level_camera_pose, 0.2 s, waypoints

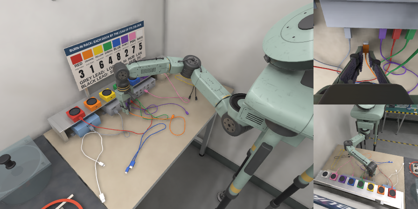R -171 686 718, 1 100 -1, 63 0 77, 15. Base. Camera 1582, 0 67 74, 100 1 0
R457672429501600499563500577015 B500500500

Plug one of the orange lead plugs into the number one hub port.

R454673433500600500564500577008
